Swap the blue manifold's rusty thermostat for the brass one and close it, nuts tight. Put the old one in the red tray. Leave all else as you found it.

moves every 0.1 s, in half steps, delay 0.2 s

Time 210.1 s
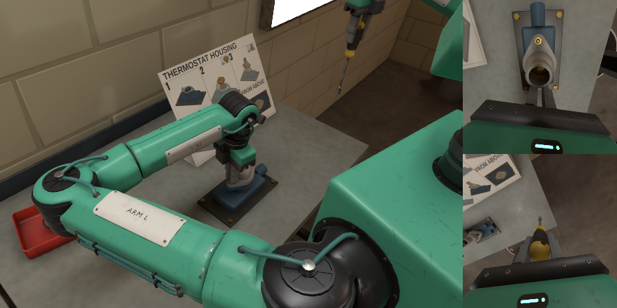C542 R593595484500600500582500557033e675574455 L511661403500600500561500421009e442612341

L500496497500500500513
hold
L499500496
hold
L497496497
L500474497
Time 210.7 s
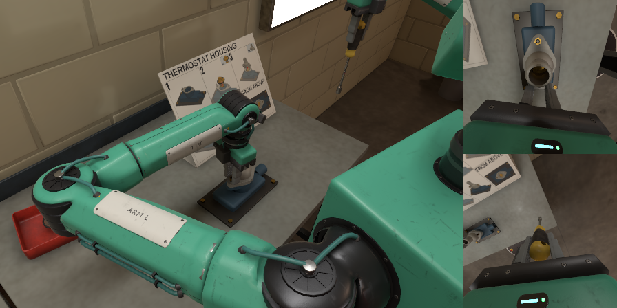C542 R594595484500600500582500557033e675574455 L511660403500600500561500421022e442612341

R496496493 L497452494500498500538
R477500475 L490452482
R452504452500498500500 L477464466500498500500
R425506431500494500500 L459470442500494500500
R411508417500494500500e442480519 L442468422500492500500
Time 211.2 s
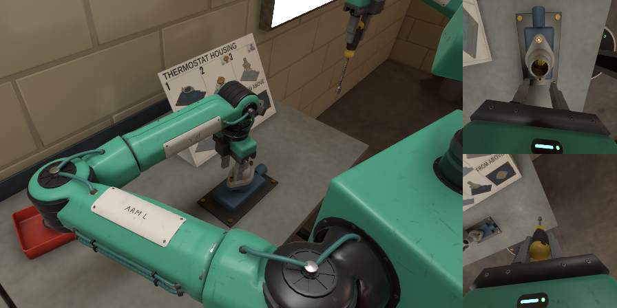C542 R591595481500600500582500557033e673574456 L509653401500600500562500422060e440607338

R405510411500494500500e434476519 L433466408500490500500e460476390
R406510410500494500500e427474517 L430464403500490500500
R409510413500494500500e418478517 L430464403500490500500
R409510413500494500500e412478514 L430464403500490500500
R408510414501494501500e408478510 L430464405499490501500
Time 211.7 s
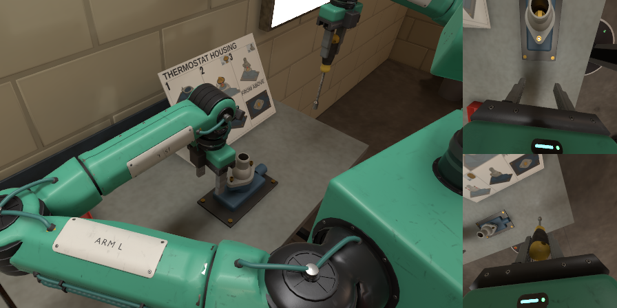C542 R567598460501600500579500562033e655568460 L494644379500600500568500427060e431602308

R408512414501494501500e402476505 L430464405499490501500
R408512414499494501500e395480500 L430464403499490501500
R409510415499494501500e393482495 L433466405499492499500
R409510415500494500500e391484490 L446470421499494499500
R415512421501494501500e394486485 L459476442499494501500
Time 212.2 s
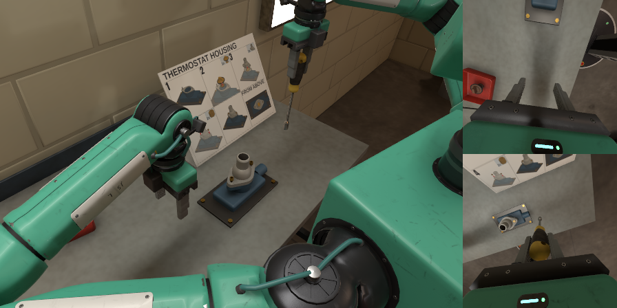C542 R543602437500600500575500566033e629562461 L475635354500600501574501433060e433598271

R430514437e414494485 L477486469
R455516458499498501500e442500487
R477526477499498501500
R493536490
R501526496 L504498499
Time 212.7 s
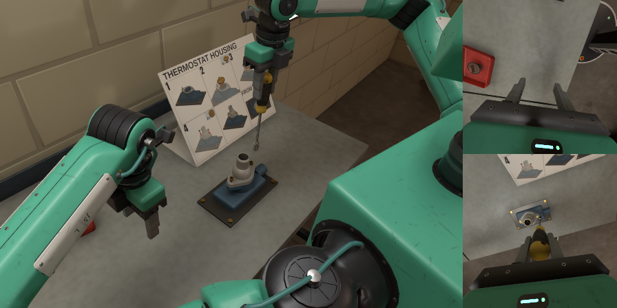C542 R524606420500600500573500569033e609560457 L468631344500600500576500435060e436597260

hold
hold
hold
hold
hold
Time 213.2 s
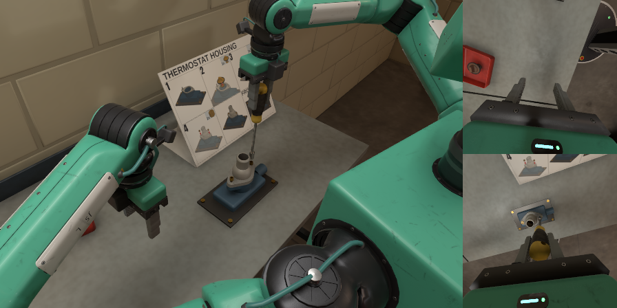C542 R523611419500600500572500569033e609562458 L468631344500600500576500436060e437597260

R504498501
R507498504 L504498501
hold
hold
hold
hold
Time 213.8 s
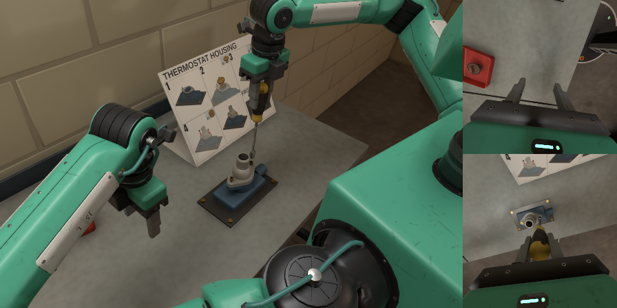C542 R524611420500600500572500569033e609562458 L468631344500600500576500436060e436597260

R504504496500502500500
R506510494500504500500
R504514496500504500500
R503512497
hold
hold
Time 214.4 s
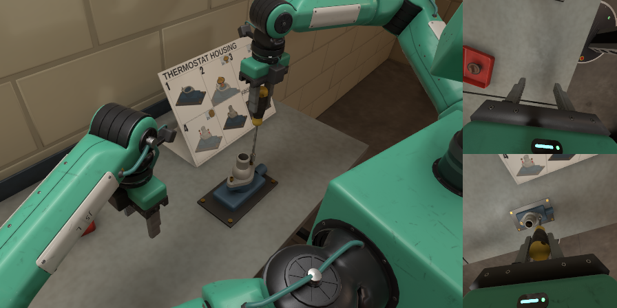C542 R524614419500600500574500567033e609563459 L468631344500600500576500436060e436597260

R503498500
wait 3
R503500500
R503502500
R503502500
R503504500
R503506500
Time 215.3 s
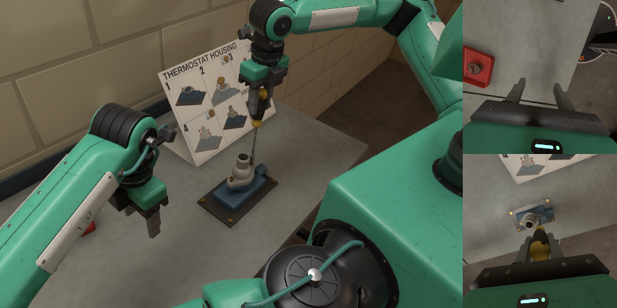C542 R524615420500600500574500567033e609564459 L468631344500600500576500436060e436597260

R503510500
R503514500
hold
hold
R503508500
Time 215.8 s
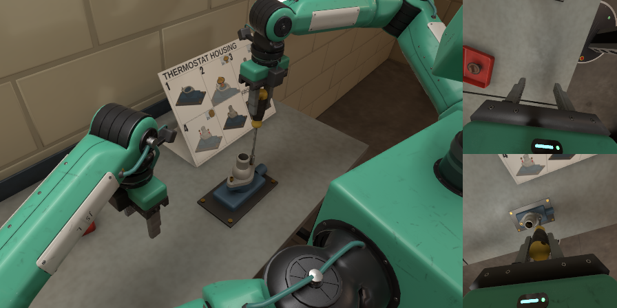C542 R524615419500600500574500567033e609564459 L468631344500600500576500436060e436597260

R503504500
R503502500500496500500e499498499
R503502497500490500500e500498500
R503502497501486501500
R503502497500488500500
R503502500500498500500 L503498500
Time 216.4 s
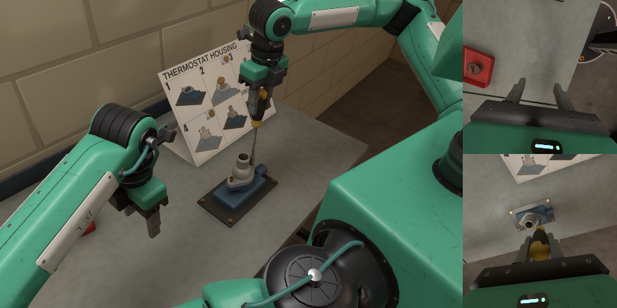C542 R524615419500600500571500571033e609564459 L468631344500600500576500436060e436597260

R503502500500508500500
R504504499
R504508499500504500500
hold
hold
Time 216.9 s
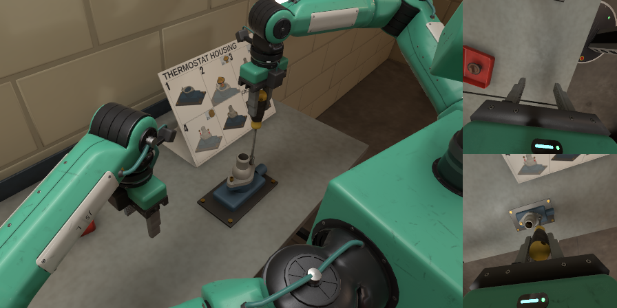C542 R524616419500600501571500570033e608565459 L468631344500600500576500436060e436597260

hold
R504498499499544501500
R504500499499588501500e507478493
R504500499499606501500
R503500497499608501500e504472490
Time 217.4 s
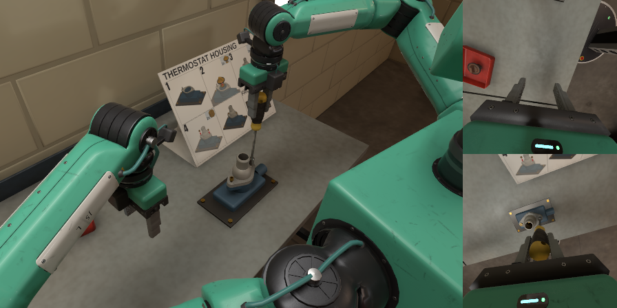C542 R524617419500600500585500553033e609563458 L468631344500600500576500436060e436597260

R503500497497610500500
R504500499497608500500e504470487
R504502499497608500500
R504500499499608499500e503466483
R504500499499608499500
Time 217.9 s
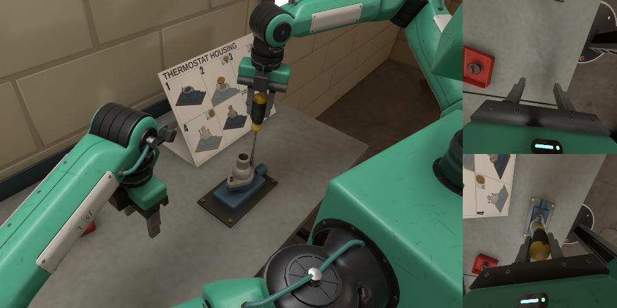C542 R524618419499600500591501458033e611555455 L468631344500600500576500436060e436597260

R506500500499608499500
R506500500499608499500e500466480
R504500499499608499500
R504500499499610499500e496462473
R504500499499608499500
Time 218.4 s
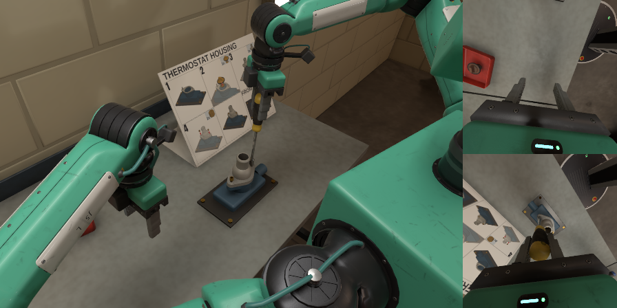C542 R524618420499600500515500401033e612545450 L468631344500600500576500436060e436597260

R504500499499608499500e494464472
R504500499499608499500
R504500499497610500500e494460466
R504498499497608500500
R504498499499606499500e489460460
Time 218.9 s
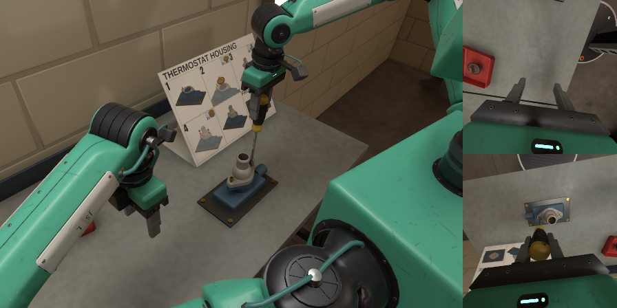C542 R524618419499600500424499435033e612535442 L468631344500600500576500436060e436597260

R503498500499606499500e490472470
R503498500499610499500e491486483
R504498501499610499500e494496494
R506498500499608499500
R504498499499608499500
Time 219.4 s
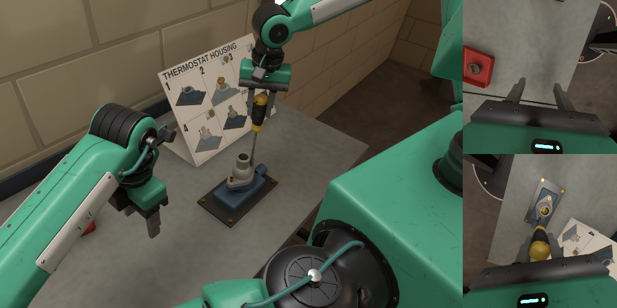C542 R524618419499600500404499528033e611528435 L468631344500600500576500436060e436597260

R506498497500608497500
R504498499500600497500e481464448
R504498499499564499500
R504498499500524500500
hold
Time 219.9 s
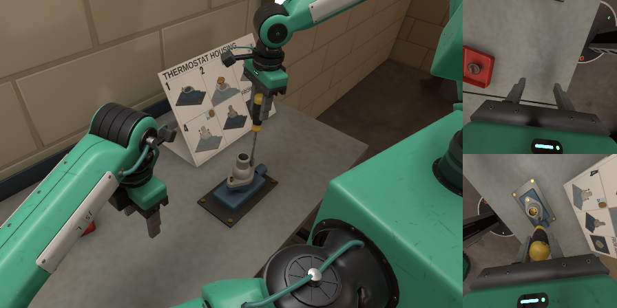C542 R524618419499600500466500594033e608520425 L468631344500600500576500436060e436597260

hold
R503498500499500499519
hold
hold
hold
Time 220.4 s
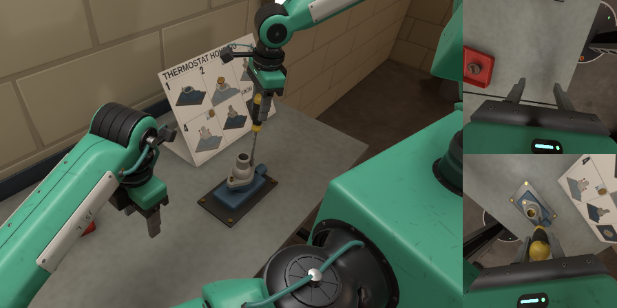C542 R524618419499600499470500596052e608520425 L468631344500600500576500436060e436597260

R503498500501492501500
R503498500501452501500
R504500499501412499500e506534548
R503500500501392499500
R503500500500386500500e507546552
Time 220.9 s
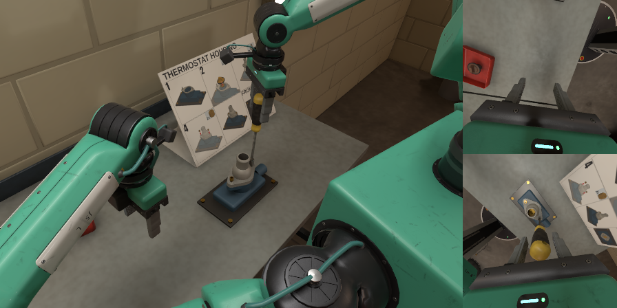C542 R524618419499600500449500586052e609523430 L468631344500600500576500436060e436597260

R503500500500386500500
R503498497501386501500e504546547
R503498497501388501500
R504500499500386500500e502546538
R503500500501386499500
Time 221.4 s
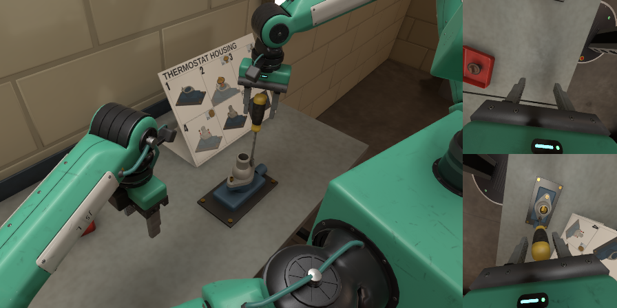C542 R524618419499600500400499500052e612535443 L468631344500600500576500436060e436597260

R503498500500388500500e497544531
R503500500500388500500
R504500499500386500500e496542527
R504500499501386501500
R501498499501388501500e494538520
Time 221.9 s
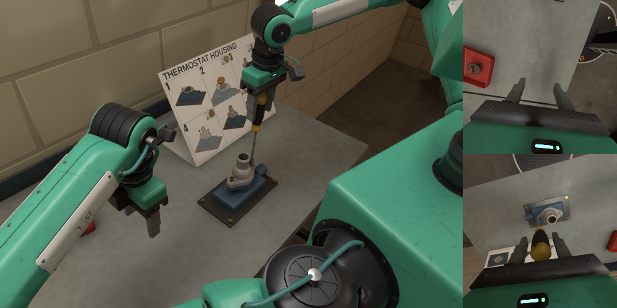C542 R524618419499600499450499414052e612547451 L468631344500600500576500436060e436597260

R501500499503386500500
R503498500501386499500e492536517
R504500499500386500500
R504500499500386500500e497534517
R503500500501388501500
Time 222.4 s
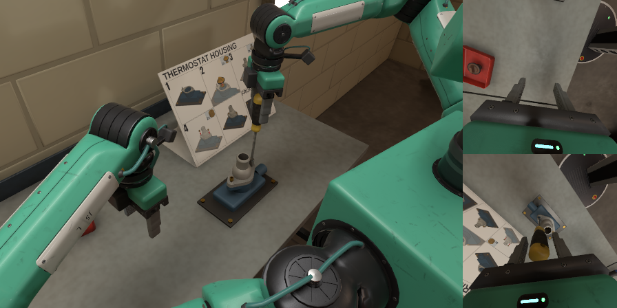C542 R524618419500600500549500413052e611557456 L468631344500600500576500436060e436597260

R501498499501386501500e492530511
R503500500501386501500
R504498499503386500500e493530510
R504498499501386499500
R503498497500386500500e490528507
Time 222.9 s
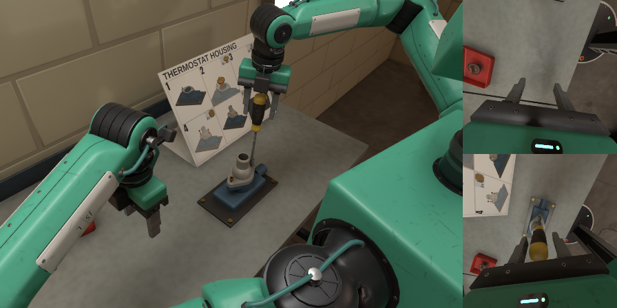C542 R525618419499600500600501498052e610565460 L468631344500600500576500436060e436597260

R501500499500386500500
R503498500501388501500e494526506
R503500500501388501500
R503498500501394501500e494524506
R503498500500434500500
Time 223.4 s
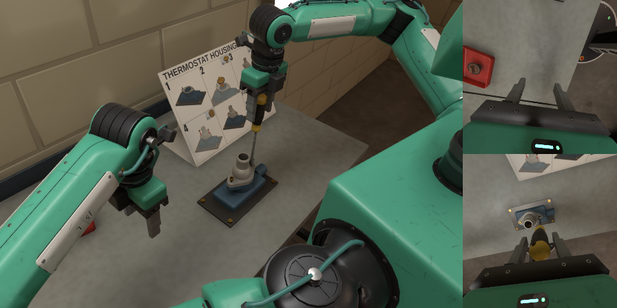C542 R525618419499600500551500586052e608572461 L468631344500600500576500436060e436597260

R504498499500474500500
hold
R503498500500500500460
R503498500500502500460
R501500499500500500462
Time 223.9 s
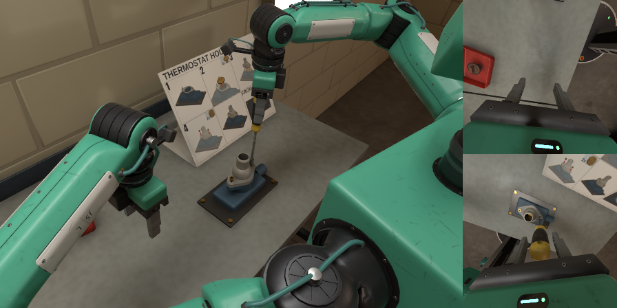C542 R525618419499600500513500599049e607574462 L468631344500600500576500436060e436597260

R501500499500500500500
R503500500500508500500
R504500499499546501500
R504500499499588501500e507480496
R503500500499610501500
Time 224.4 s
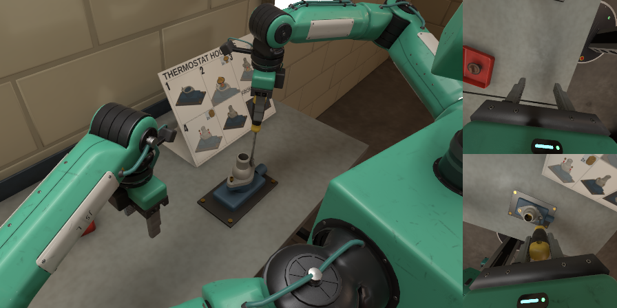C542 R524618419500600500519500598033e607574462 L468631344500600500576500436060e436597260

R503500500500614500500
R503498500500614500500e504474493
R503498500500612500500
R504498499500612500500e501472490
R504498499499612499500e503468489
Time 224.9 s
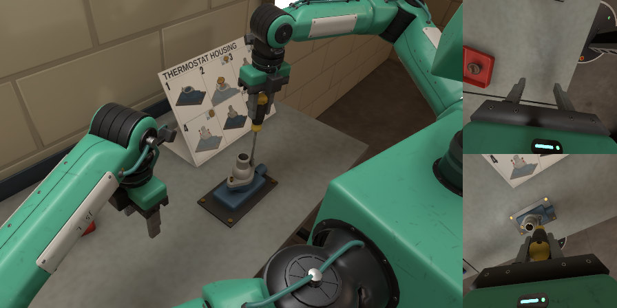C542 R524618419499600500593501537033e609567460 L468631344500600500576500436060e436597260

R504498499499614499500
R503498500499614499500e501468487
R504498499499614499500
R504498499499614499500e500468486
R504498499499614499500
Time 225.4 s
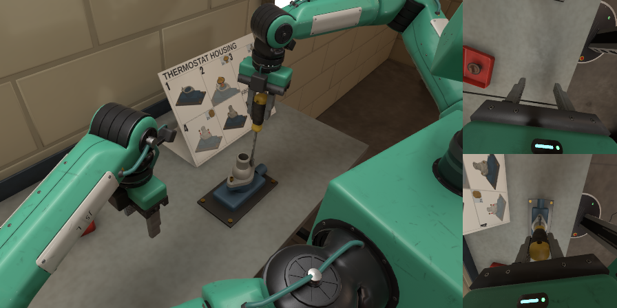C542 R524618419499600500579501439033e611558457 L468631344500600500576500436060e436597260

R504498499499614499500e499466482
R504498499499614499500
R506498500497614497500e499464479
R506498500496612499500
R504498499497612500500e499462476
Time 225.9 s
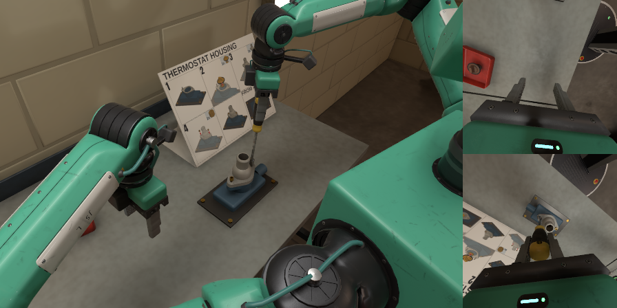C542 R524618419499600501486500401033e612548452 L468631344500600500576500436060e436597260

R503498497499612499500
R503498497499614499500e493460470
R504498499497614500500
R504498499497614500500e496458465
R503498500497614500500
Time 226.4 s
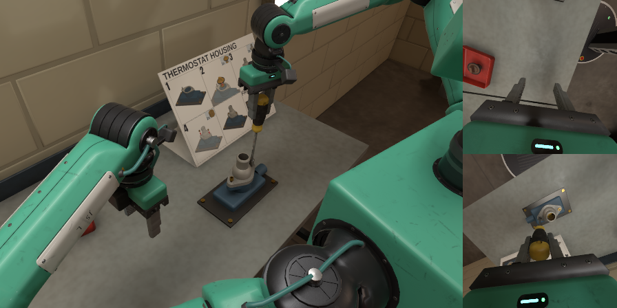C542 R524618419499600500408499462033e612538445 L468631344500600500576500436060e436597260

R503498500499614499500e490458459
R503498500500614500500
R504498499500612500500e487456451
R504498499500612500500
R504496501500606497500e481460445
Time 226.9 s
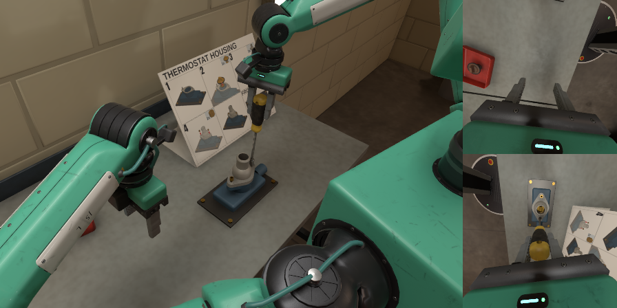C542 R524618419499600499421500561033e610526434 L468631344500600500576500436060e436597260

R504496501500568497500
R504496499501524499500
hold
hold
R504498501
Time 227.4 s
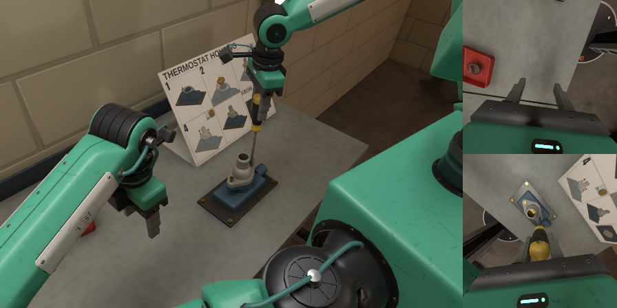C542 R524618419499600500470500595033e609520426 L468631344500600500576500436060e436597260

hold
R503498500501500499519
hold
hold
hold
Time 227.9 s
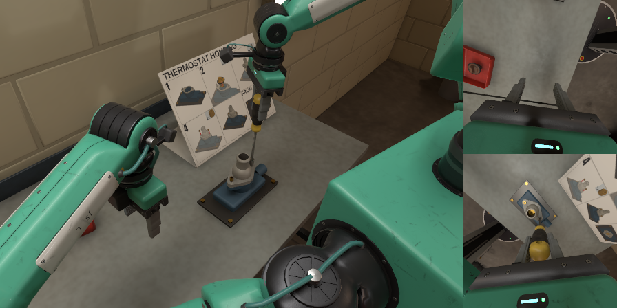C542 R524618419499600500470500595045e608520426 L468631344500600500576500436060e436597260

R504498499500476500500
R504498499500432500500
R503500500500400500500e509542554
R504500501500388500500
R503500500500386500500e504546549
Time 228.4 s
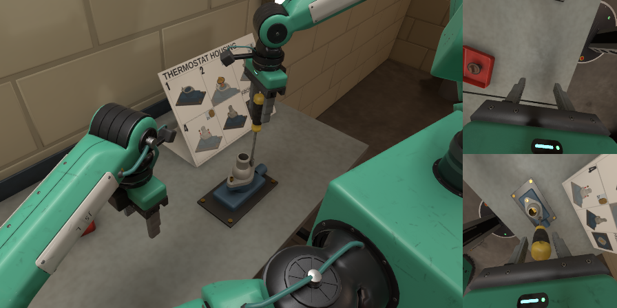C542 R524618419499600500441500581052e610525432 L468631344500600500576500436060e436597260

R503500497501388501500
R503498497501388501500
R504500499501386499500e500546540
R503500500501388499500
R503500500500388500500e497542531
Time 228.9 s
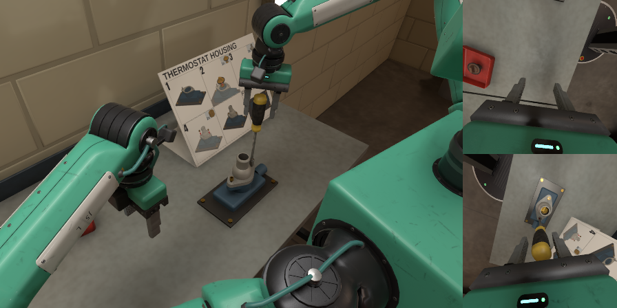C542 R525618419499600500401499490052e612537444 L468631344500600500576500436060e436597260

R503498500500388500500
R503498500501386501500e496542527
R503500500501388501500
R504500499500388500500e496540521
R503500497501386499500
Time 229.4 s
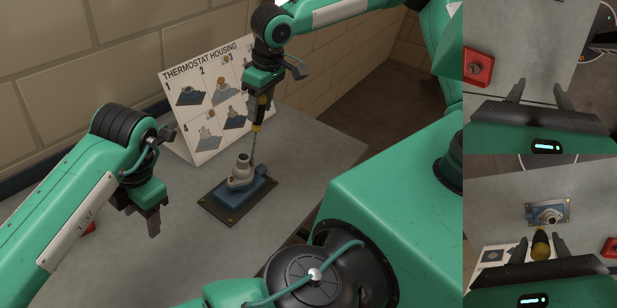C542 R524618419499600500458499409052e612548452 L468631344500600500576500436060e436597260

R501498499503386500500e492536517
R503498500501388501500
R504500499500388500500e496534516
R504500499500388500500
R501498499501386501500e492530511
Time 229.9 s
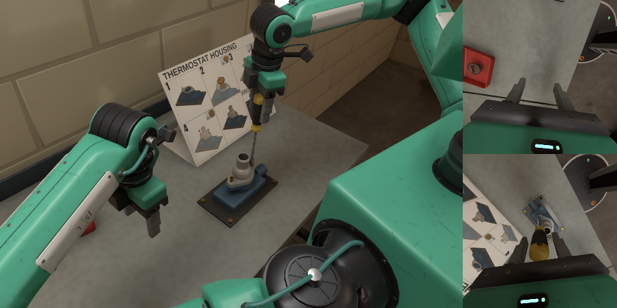C542 R524618419499600500557500418052e611558457 L468631344500600500576500436060e436597260

R503500500503388500500
R504500499503386500500e493530510
R504498499500386500500
R503498500500386500500e494530509
R503498500500386500500
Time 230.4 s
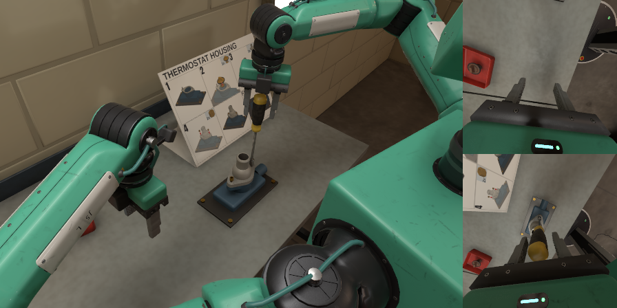C542 R525618419499600500600501507052e609566460 L468631344500600500576500436060e436597260

R501500499501386501500e492526506
R501498499501386501500
R504498499501386501500
R504498499500412500500e493520504
R503500500500456500500
